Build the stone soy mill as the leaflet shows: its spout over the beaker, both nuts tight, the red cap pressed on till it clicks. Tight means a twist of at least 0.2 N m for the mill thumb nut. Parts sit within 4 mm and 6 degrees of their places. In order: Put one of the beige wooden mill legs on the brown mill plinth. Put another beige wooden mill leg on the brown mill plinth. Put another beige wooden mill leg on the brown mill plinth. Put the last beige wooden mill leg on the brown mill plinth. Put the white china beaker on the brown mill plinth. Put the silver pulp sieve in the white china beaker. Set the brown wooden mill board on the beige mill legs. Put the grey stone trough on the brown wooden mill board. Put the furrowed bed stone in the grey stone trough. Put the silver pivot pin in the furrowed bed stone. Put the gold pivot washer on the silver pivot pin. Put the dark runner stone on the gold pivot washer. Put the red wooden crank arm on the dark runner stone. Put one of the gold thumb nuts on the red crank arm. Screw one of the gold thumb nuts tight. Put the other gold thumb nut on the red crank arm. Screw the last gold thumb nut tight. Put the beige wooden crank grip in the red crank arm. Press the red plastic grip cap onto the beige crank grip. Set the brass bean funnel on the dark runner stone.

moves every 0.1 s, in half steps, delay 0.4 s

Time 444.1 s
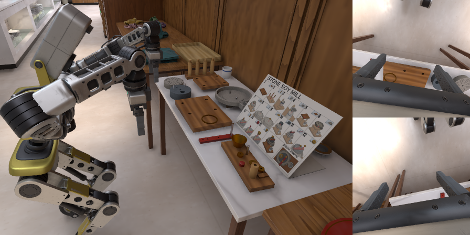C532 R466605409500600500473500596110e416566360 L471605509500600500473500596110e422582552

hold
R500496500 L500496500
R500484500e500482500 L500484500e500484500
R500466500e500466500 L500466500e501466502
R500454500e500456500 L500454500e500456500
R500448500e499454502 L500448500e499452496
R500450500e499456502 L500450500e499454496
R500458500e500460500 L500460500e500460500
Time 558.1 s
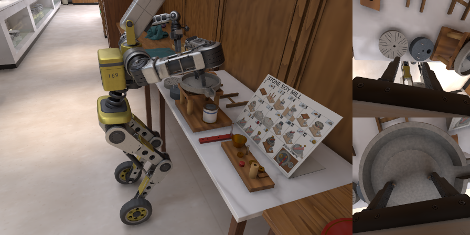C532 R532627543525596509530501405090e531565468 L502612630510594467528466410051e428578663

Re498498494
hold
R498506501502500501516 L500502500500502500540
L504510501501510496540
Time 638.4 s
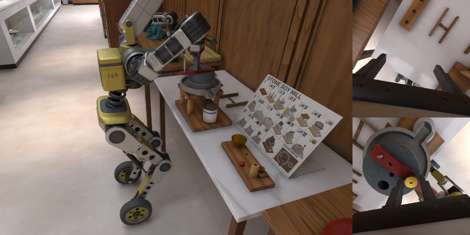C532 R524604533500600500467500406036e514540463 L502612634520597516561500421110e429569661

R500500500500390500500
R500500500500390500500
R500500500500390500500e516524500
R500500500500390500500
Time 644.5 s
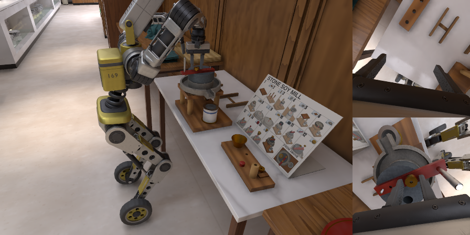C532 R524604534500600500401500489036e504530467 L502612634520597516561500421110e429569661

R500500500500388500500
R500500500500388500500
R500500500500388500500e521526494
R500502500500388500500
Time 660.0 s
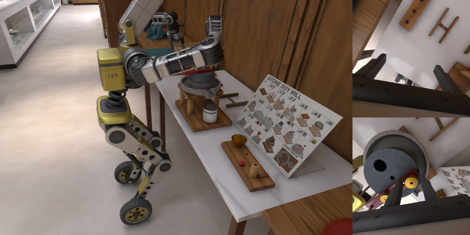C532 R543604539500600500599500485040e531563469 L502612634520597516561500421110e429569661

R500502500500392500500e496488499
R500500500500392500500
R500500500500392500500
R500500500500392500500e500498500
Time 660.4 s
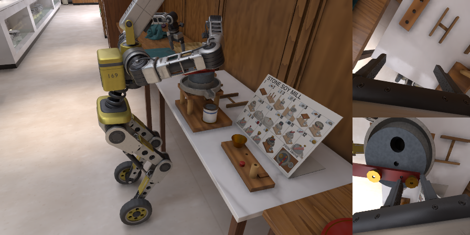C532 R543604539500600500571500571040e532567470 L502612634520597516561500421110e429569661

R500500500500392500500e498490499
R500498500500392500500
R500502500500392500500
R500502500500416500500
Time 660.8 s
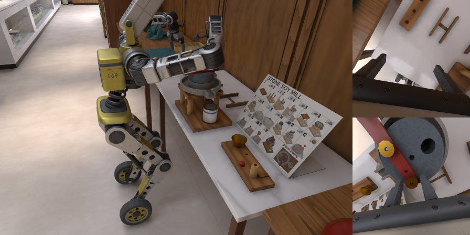C532 R543604539500600500506500600040e532567470 L502612634520597516561500421110e429569661

R500500500499460498500
R500500500499490498500
hold
R500498500500500500460
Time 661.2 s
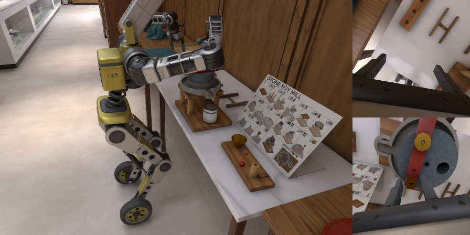C532 R543604539500600500424500565040e532568470 L502612634520597516561500421110e429569661

hold
hold
hold
hold
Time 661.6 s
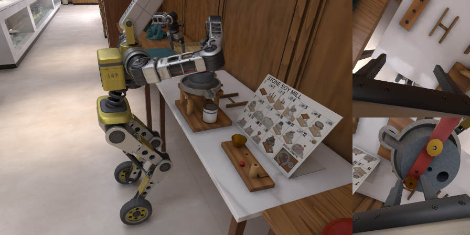C532 R543604539501600500413500550040e533569470 L502612634520597516561500421110e429569661

hold
R500500500500548500500e496488499
R500500500500594500500
R498500501500610500500
R498500501500610500500e493482498
R498500501500610500500
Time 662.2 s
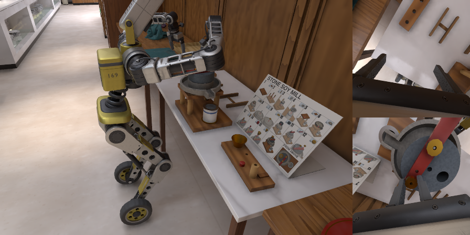C532 R543604539501600500413500550026e533569470 L502612634520597516561500421110e429569661

R500500500500610500500
R501500502502612499500
R499500502502612499500e491478498
R499500502500610500500
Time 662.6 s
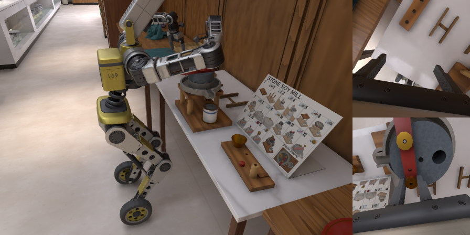C532 R543604539500600500473500596026e531565470 L502612634520597516561500421110e429569661

R499500502500610500500
R500500500502610499500
R500500500502610499500e489478499
R501500502500612500500
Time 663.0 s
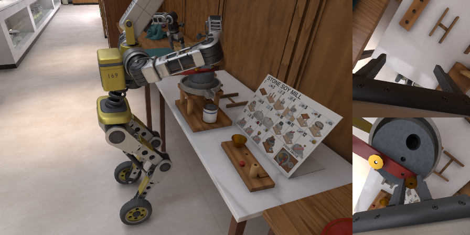C532 R543604539500600500554500584026e530561469 L502612634520597516561500421110e429569661

R501500502500612500500
R501500502500610500500
R500500500500610500500e488476501
R500500500499612498500
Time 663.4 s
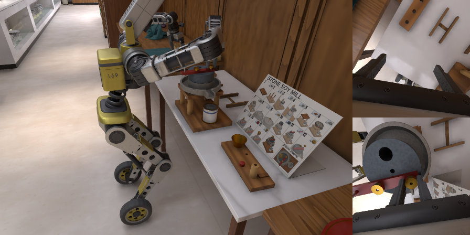C532 R543604539500600500599500516026e528557469 L502612634520597516561500421110e429569661

R500500500499612498500
R500500500500610500500
R500500500500610500500e483474505
R500500500500610500500
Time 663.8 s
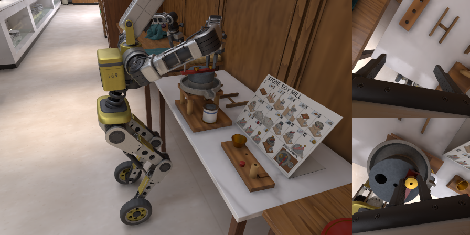C532 R543604539500600500577500437026e526553470 L502612634520597516561500421110e429569661

R500500500500612500500
R500500500500612500500
R500498500500610500500
R500498500500610500500e478470512
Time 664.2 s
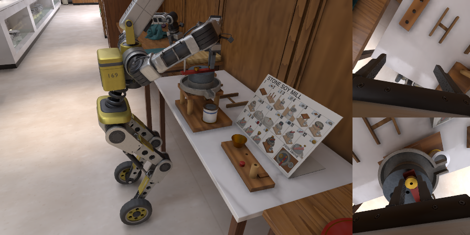C532 R544604539500600500514500401026e523548470 L502612634520597516561500421110e429569661

R500498500500604500500
R500498500500564500500
R500498500500522500500
hold
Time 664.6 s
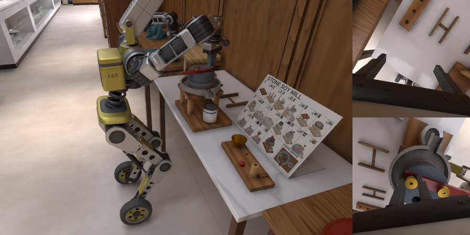C532 R544604539500600500428500431026e519543471 L502612634520597516561500421110e429569661

hold
R500498500500500500515
R500498500500500500510
hold
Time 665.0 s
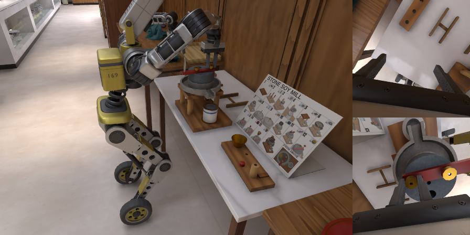C532 R543604539500600500404500473026e516539473 L502612634520597516561500421110e429569661

hold
R500502500498492501500
R500502500498452501500
R500500500500410500500
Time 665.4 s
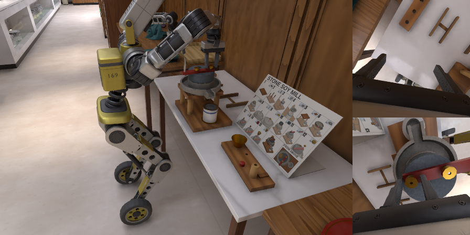C532 R543604539501600500403501474036e516538473 L502612634520597516561500421110e429569661

R502500499500394500500
R501500502500390500500
R501500502500388500500e515522494
R500500500500390500500
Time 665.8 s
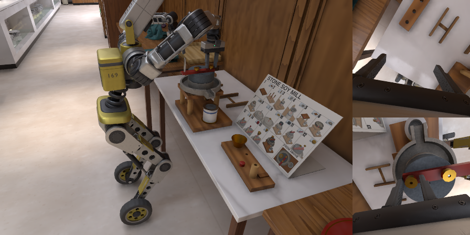C532 R543604539500600500406500467036e517540473 L502612634520597516561500421110e429569661

R498500501500390500500
R500500500500390500500
R500502500500388500500
R498502501500388500500e510518499
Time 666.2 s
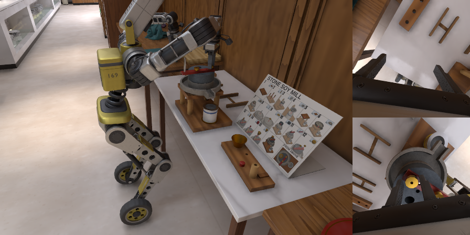C532 R544604539500600500459500409036e521545471 L502612634520597516561500421110e429569661

R498500501500390500500
R498498501500390500500
R500500500500390500500
R500502500500390500500
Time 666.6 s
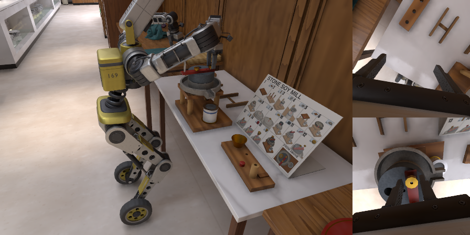C532 R543604539500600500550500413036e525551470 L502612634520597516561500421110e429569661

R499500498500388500500e508516500
R499500498500388500500
R498500501500390500500
R500500500500390500500
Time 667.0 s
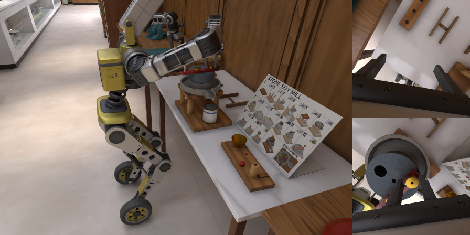C532 R543604539500600500598500480036e527556469 L502612634520597516561500421110e429569661

R499500498500390500500e506514500
R499500498500390500500
R500500500499388498500
R502502499500388500500
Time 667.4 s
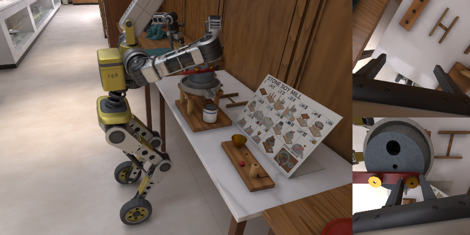C532 R543604539500600500580500560036e529560469 L502612634520597516561500421110e429569661

R502500499498390501500e505512503
R502500499498390501500
R500500500500388500500
R500500500500396500500
